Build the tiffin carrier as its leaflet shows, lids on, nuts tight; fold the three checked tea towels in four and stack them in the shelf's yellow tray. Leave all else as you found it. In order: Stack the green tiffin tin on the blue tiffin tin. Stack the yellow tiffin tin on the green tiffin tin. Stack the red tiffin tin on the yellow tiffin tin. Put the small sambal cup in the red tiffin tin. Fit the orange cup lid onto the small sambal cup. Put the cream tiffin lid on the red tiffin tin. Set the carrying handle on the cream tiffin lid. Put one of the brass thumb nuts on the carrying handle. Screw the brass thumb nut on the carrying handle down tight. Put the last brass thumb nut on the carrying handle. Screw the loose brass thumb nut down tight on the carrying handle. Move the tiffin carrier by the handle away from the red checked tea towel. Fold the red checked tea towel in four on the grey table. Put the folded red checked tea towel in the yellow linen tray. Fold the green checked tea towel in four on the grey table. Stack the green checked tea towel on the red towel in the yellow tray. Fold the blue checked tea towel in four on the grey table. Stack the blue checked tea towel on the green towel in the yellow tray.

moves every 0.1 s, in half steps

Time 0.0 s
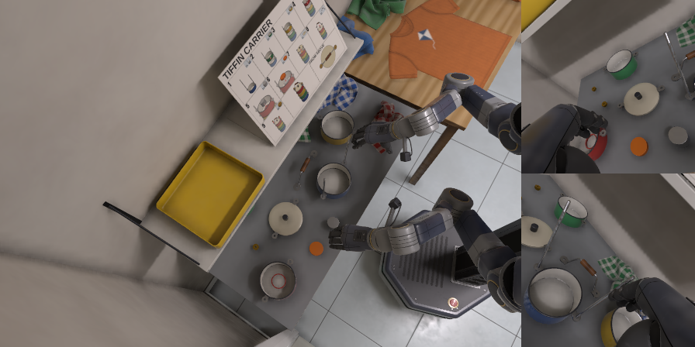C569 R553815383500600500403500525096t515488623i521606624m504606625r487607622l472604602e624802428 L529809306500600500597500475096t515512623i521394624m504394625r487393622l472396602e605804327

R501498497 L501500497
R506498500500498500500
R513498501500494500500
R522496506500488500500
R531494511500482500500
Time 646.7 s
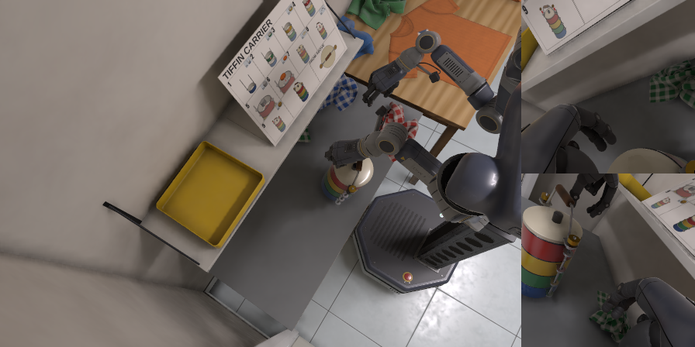C569 R560806426481598491412479457059t515510624i524584625m507584625r490540566l479540560e641780391 L526797368500600500598500483044t515484625i524425626m506425625r490460566l479461560e609772316

L502528496e505500488
L503522497t501501500e499502484
Lt501500500
hold
Lt500499499
L501500499
Lt500494500i500506500m500505500
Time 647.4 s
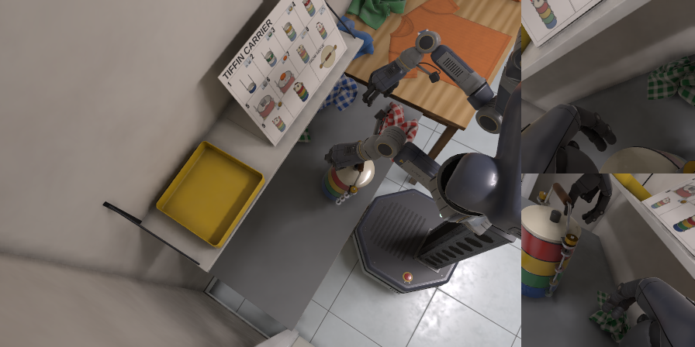C569 R560806426481598491412479457059t515510624i524584625m507584625r490540566l479540560e640780391 L526801368500600500598500483043t515482624i524425626m506425625r490460566l479461560e609773314

hold
Li500506500m500505500
Lt499496500i500506500m500505500
Lt499496500i500506500m500505500
Lt499495500i500506500m500505500
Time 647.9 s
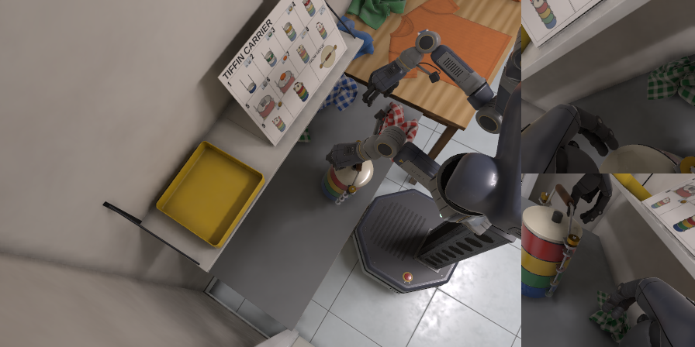C569 R560806426481598491412479457059t515510624i524584625m507584625r490540566l479540560e640780391 L526801368500600500598500483026t515474624i524434626m506433625r490460566l479461560e609773314

Lt500496500i500506500m500505500
Lt500496500i500506500m500505500
Lt500496500i500506500m500505500
Lt500496500i500506500m500505500
Lt499496500i500506500m500505500
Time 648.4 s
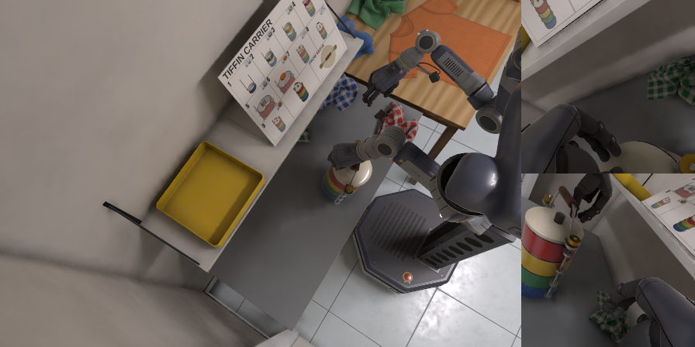C569 R560806426481598491412479457059t515510624i524584625m507584625r490540566l479540560e640780391 L526801368500600500598500483010t516466624i524443626m506440625r490460566l479461560e609773314

Lt499496500i500507499m500505500
Lt499496500m500505500
Lt499496500m500505500
Lt500497500m500505500
Lt500496500
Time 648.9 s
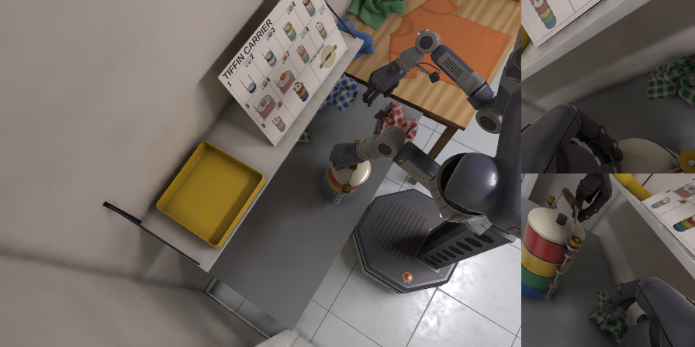C569 R560806426481598491412479457059t515510624i524584625m507584625r490540566l479540560e640780391 L526801368500600499598500483000t515459624i524449625m506448625r490460566l479461560e609773314

Lt501493498i499504499m500504498r500500499l500500499
Lt501484494i497509497m499508496r500500497l501500497
Lt500493498i498505499m500504498
Lt500498499i499502499m500502499r500500497l501499497
Lr500500497l500500497
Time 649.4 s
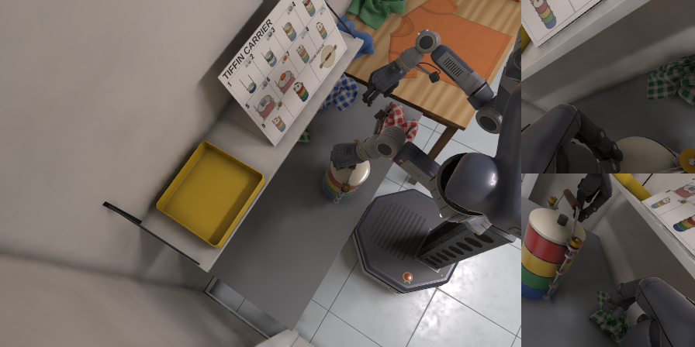C569 R560806426481598491412479457059t515510624i524584625m507584625r490540566l479540560e641780391 L526801368500600499598500483000t515457624i524450626m506450625r490460563l479461557e609773314

Lt500498499r500499498l500499499
hold
hold
Li501499500
hold
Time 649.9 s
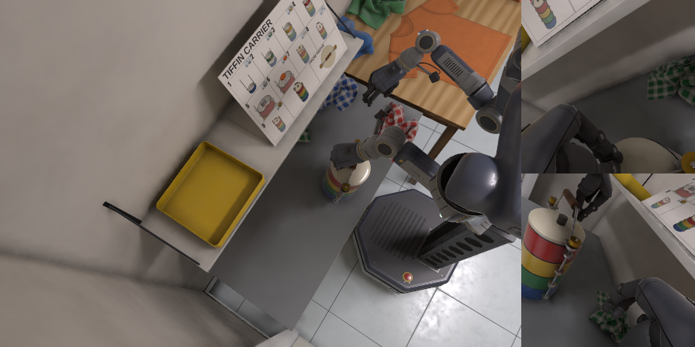C569 R560806426481598491412479457059t515510624i524584625m507584625r490540566l479540560e641780391 L526801368500600499598500483000t515459624i523452625m506450625r490459561l479460556e609773314

hold
Lt500497499r500500501
Li500498500m500501500l500500501
hold
hold
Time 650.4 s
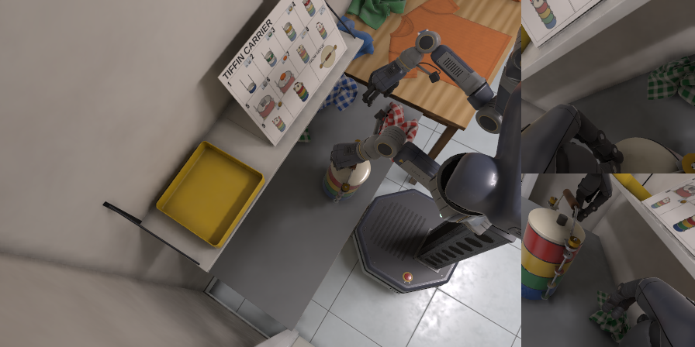C569 R560806426481598491412479457059t515510624i524584625m507584625r490540566l479540560e641780391 L526801368500600499598500483000t515459624i523451625m507450625r490459562l479460556e609773314

hold
hold
hold
Li501498500
hold
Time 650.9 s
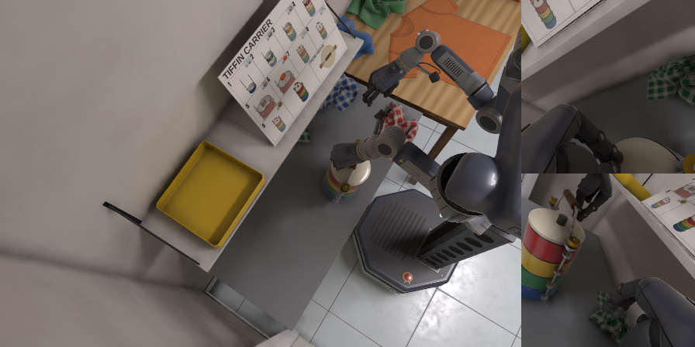C569 R560806426481598491412479457059t515510624i524584625m507584625r490540566l479540560e641780391 L526801368500600499598500483000t515459624i523451625m507450625r490459562l479460556e609773314

Lt499498498
Lt499498499
hold
Lt500496499m500502499
L500498497r499500499l500500499
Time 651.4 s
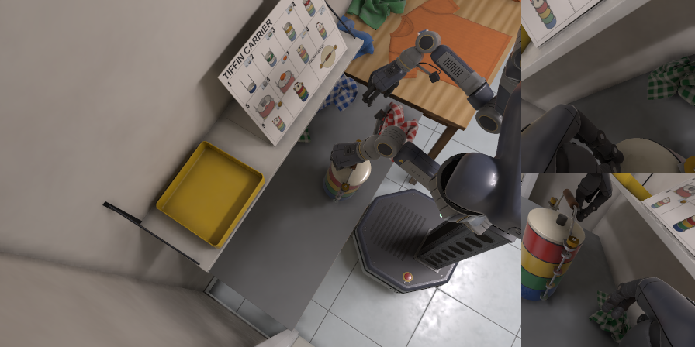C569 R560806426481598491412479457059t515510624i524584625m507584625r490540566l479540560e641780391 L526801368500600499598500483000t515459624i524452625m507450625r490459562l479460556e609773314

L496498498
L492500500
L492500500t499497499
L492498500
L492498500m499501499
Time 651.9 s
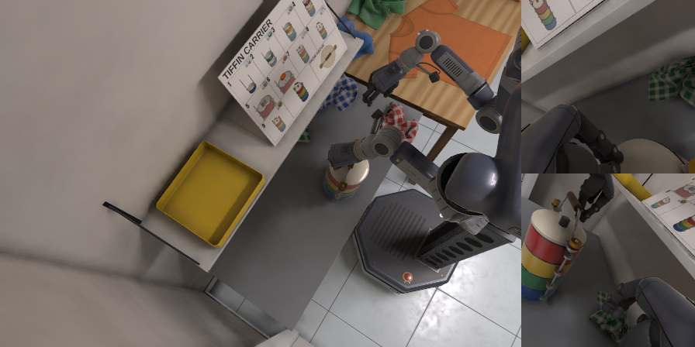C569 R560806426481598491412479457059t515510624i524584625m507584625r490540566l479540560e640780391 L524801368500600499598500483000t515459624i524451625m507450625r490459561l478460556e606774315

L492500500
L492500500
L492498500
L492498500r500499499
L492500500
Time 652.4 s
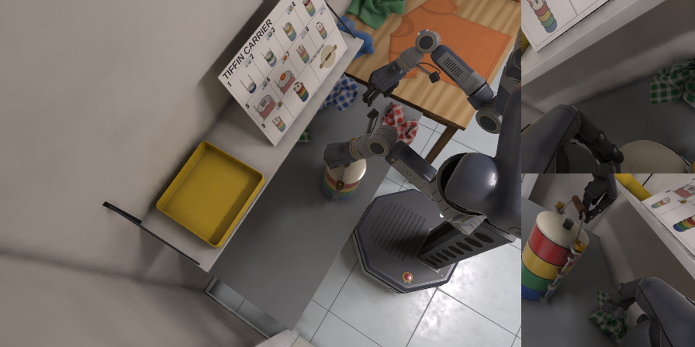C569 R560806426481598491412479457059t515510624i524584625m507584625r490540566l479540560e641780391 L521801369500600499598500483000t514459624i524451625m506450625r490459561l478460556e602775315

L493500498
L493500498
L492498500
L492498500
L492500500
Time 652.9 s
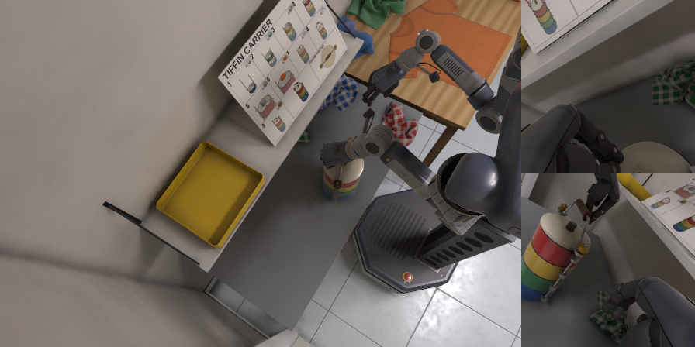C569 R560806426481598491412479457059t515510624i524584625m507584625r490540566l479540560e641780391 L518801370500600499598500483000t514459624i524452625m506450625r490459561l478460555e598777315

L490500498
L492498500
L491498502
L490500501
L493500498
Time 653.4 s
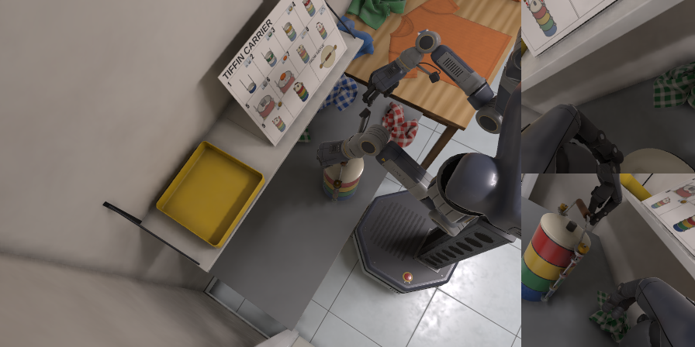C569 R560806426481598491412479457059t515510624i524584625m507584625r490540566l479540560e640780391 L515801370500600499598500483000t514459624i524452625m506450625r490459561l478460555e594778315

hold
hold
Li500499500
Lt500496499
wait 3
Li501498500
L500498500
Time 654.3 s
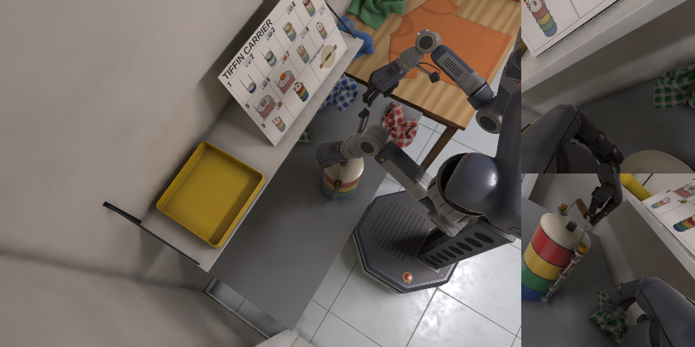C569 R560806426481598491412479457059t515510624i524584625m507584625r490540566l479540560e641780391 L515801370500600500598500483000t514459624i524452625m506450625r490459561l478460555e594778315

hold
Lt500497498
hold
hold
L501488499t500496499
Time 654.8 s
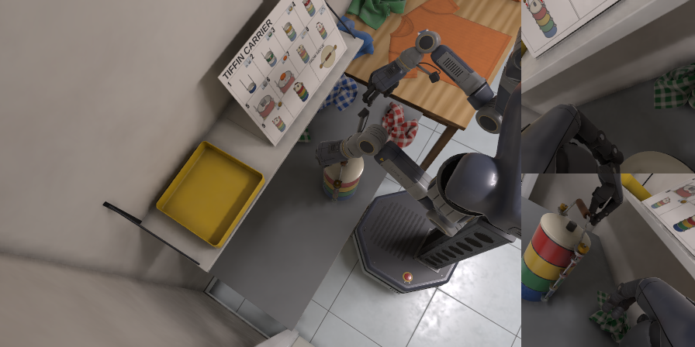C569 R560806426481598491412479457059t515510624i524584625m507584625r490540566l479540560e640780391 L514801370500600500598500483000t514460623i524452625m506450625r490459561l478460555e593778315

L501476499
L502466496
L503458497i501496501
L504456499t500498499m500499500r500500501l501500501
L507460499500502500500t500502500i502493501m500496500r500501503l500500502
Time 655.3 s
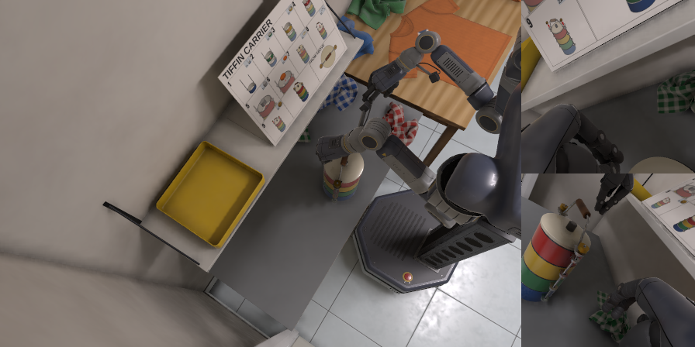C569 R560806426481598491412479457059t515510624i524584625m507584625r490540566l479540560e641780391 L515791370500600500598500482000t514459624i524451625m506450625r490459561l479460556e593778320

L516472497500506500500t500509500i501489500m500489500r500501505l500500503
L524486497500508500500t500505501i501492501m500494501r500502503l500500502
L526496496500508500500t500511501i500487500m500489501r500500502l500500502
L524498497500510500500t500503500i500494499m500497500r500500501
L524498497500510500500t501510500i499488500m500489500
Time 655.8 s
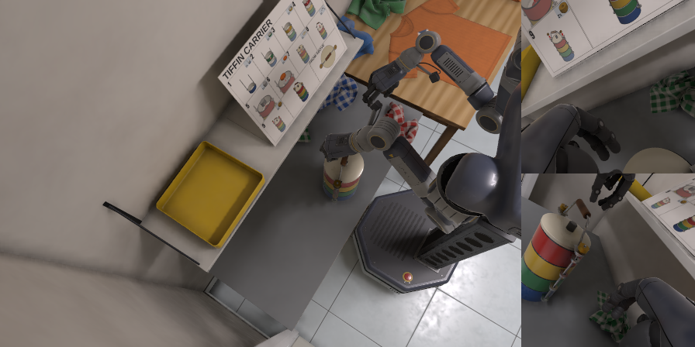C569 R560806426481598491412479457059t515510624i524584625m507584625r490540566l479540560e641780391 L521788370500600499597500475017t514469624i525438625m506438625r490460566l478460559e592778317

L524500497500508500500t501502500i499497500m500498500l501501501
L524498497500508500500t501509500i499491500m500491500
L526498496501508499500t500502500i500498500m500497500
L524500497501508499500t500510500i500490500m500489500
L521500497500506500500t500509500i500491500m500491500
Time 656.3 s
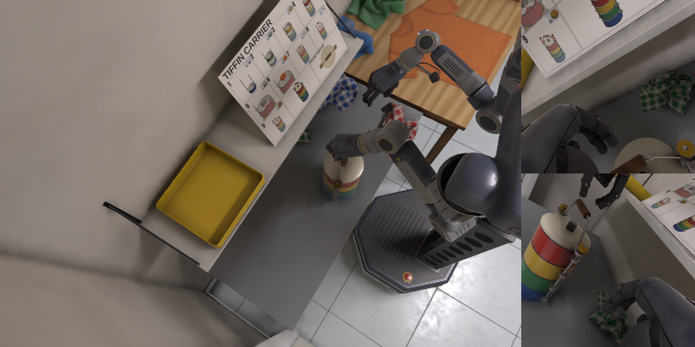C569 R560806426481598491412479457059t515510624i524584625m507584625r490540566l479540560e640780391 L527788370500600500595500467037t515479624i524427626m506427625r490460566l479461560e594778311

L513500496500504500500
hold
hold
hold
hold
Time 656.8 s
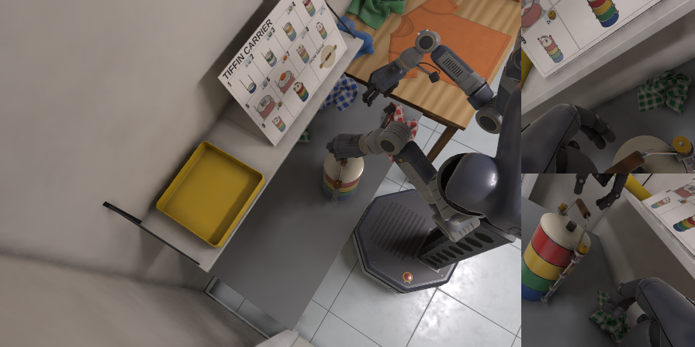C569 R560806426481598491412479457059t515510624i524584625m507584625r490540566l479540560e640780391 L528788370500600500594500466049t515485624i524421626m506422625r490460566l479461560e596778311

hold
L503510497i500501500m500501500
L503522497t500499500
L503530497
L503534497499500501500i500501500
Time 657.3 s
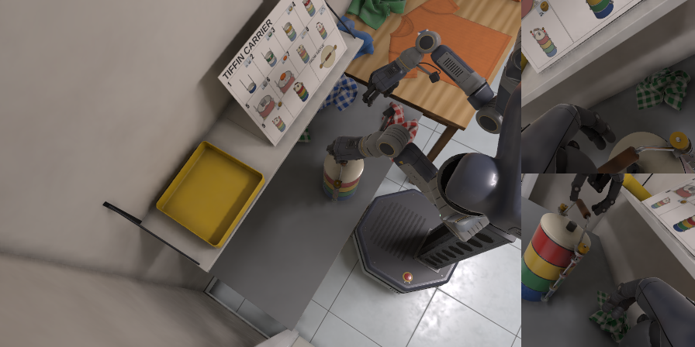C569 R560806426481598491412479457059t515510624i524584625m507584625r490540566l479540560e640780391 L528793369500600500594500466047t515484624i524422626m506422625r490460566l479461560e601776311

L503536497t500499500m500501500
L501536499
L500530497t500495499i500503499m500503499r500500499l500500499
L500524497t500499500i500501500m500501500r500499500l500500499
L501512499l501500500
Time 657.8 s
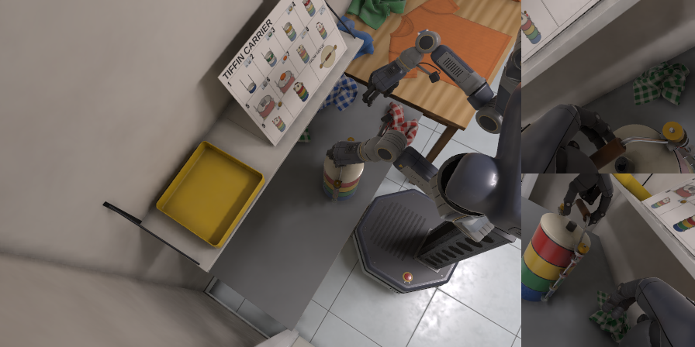C569 R560806426481598491412479457059t515510624i524584625m507584625r490540566l479540560e640780391 L528801369500600500594500466042t515481624i524424625m506425625r490460565l479461559e607774310

Lr500500501l500500501
L503500497
hold
Lt500496500i500505500m500504500
Lt500495500i500506500m500505500
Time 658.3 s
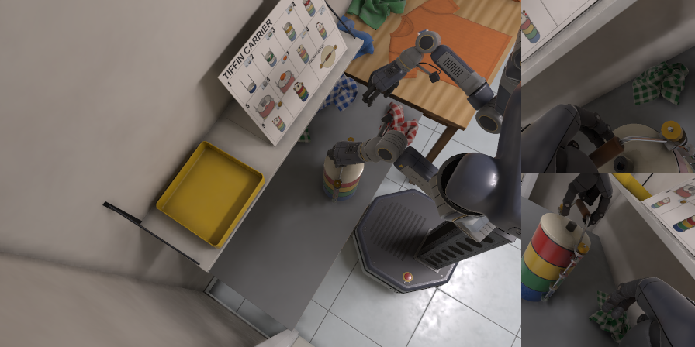C569 R560806426481598491412479457059t515510624i524584625m507584625r490540566l479540560e640780391 L528801369500600500594500466040t515481624i524426626m506426625r490460566l478461560e608773310

Lt500495500i500506500m500505500
Lt500496500i500506500m500505500
Lt500496500i500506500m500505500
Lt500496500i500506500m500505500
Lt500496500i500506500m500505500
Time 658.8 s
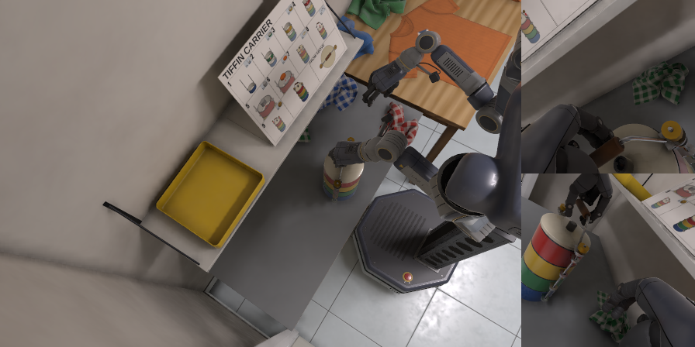C569 R560806426481598491412479457059t515510624i524584625m507584625r490540566l479540560e640780391 L528801369500600499594500466025t515475624i524435626m506434625r490460566l478461560e608773310

Lt500496500i500506500m500505500
Lt500496500i500506500m500505500
Lt500495500i500507500m500505500
Lt500495500i500507500m500505500
Lt500495500i500507499m500505500
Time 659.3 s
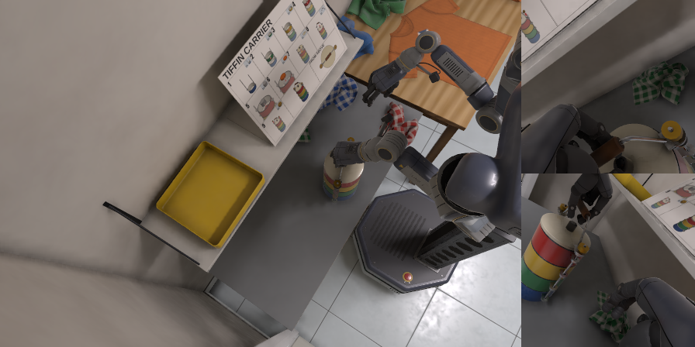C569 R560806426481598491412479457059t515510624i524584625m507584625r490540566l479540560e640780391 L528801369500600499594500466010t515468624i524445626m506441625r490460566l478461560e608773310

Lt500495500i500506499m500505500
Lt500495500i500502500m500505500
Lt500495500m500505500
Lt500495500m500504500
Lt500495500i499501499
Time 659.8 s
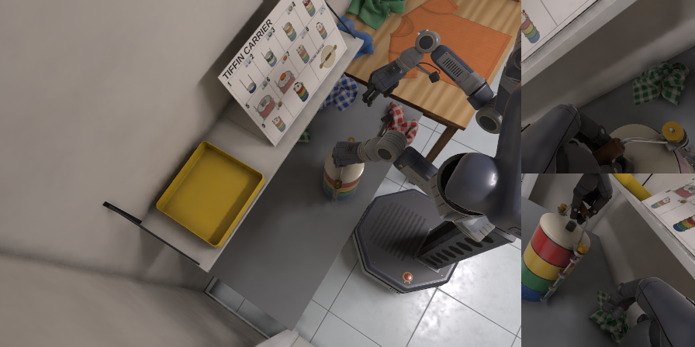C569 R560806426481598491412479457059t515510624i524584625m507584625r490540566l479540560e640780391 L528802369500600499594500466000t515461625i524446626m506448626r490460566l478461560e608773310

Lt500497500i499504499
Lt501485494i497511496m500507496r500500498l501500498
Lt503471485i495518492m499513491r500500497l501500497
Lt505462477i493523488m498517488
Lt505465479m498515490r500500497l501500497
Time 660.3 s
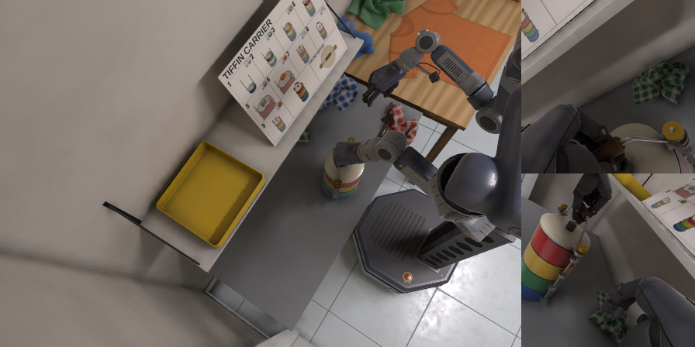C569 R560806426481598491412479457059t515510624i524584625m507584625r490540566l479540560e640780391 L528802369500600499594500467000t517455622i526450625m505458619r490460563l479461557e608773310

Li492519490m499511493r500500497
Li492520490m499506497l501500498
Lt503469482i493521489r500500497l500500498
L499494499i493522489l500500498
L499492499
Lt503470482r500499497l500499498
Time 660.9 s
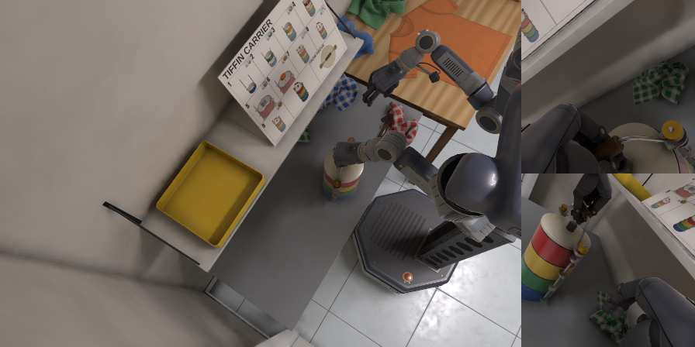C569 R560806426481598491412479457059t515510624i524584625m507584625r490540566l479540560e640780391 L528802369500600499594500466000t516454622i524449626m505460619r490460559l479461554e608773310

L501492499
hold
Lm499506495r500499499l500499499
hold
L503488497
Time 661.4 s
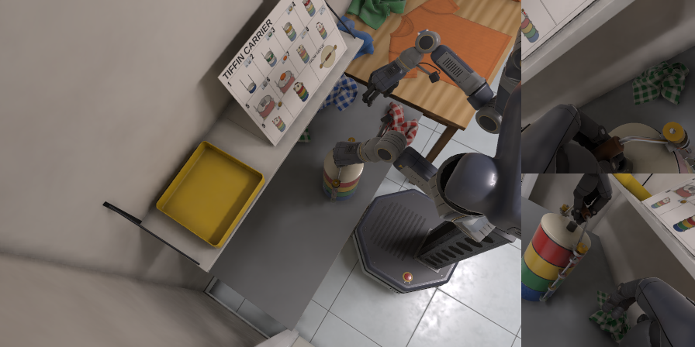C569 R560806426481598491412479457059t515510624i524584625m507584625r490540566l479540560e641780391 L528802369500600499594500466000t516454622i525449626m505460619r490458557l478459551e608773310

L503484497t503471483r499499499l500499499
L501480499
L501480499
L503480497
L503474497t502472484i492523488m499507495r500499500
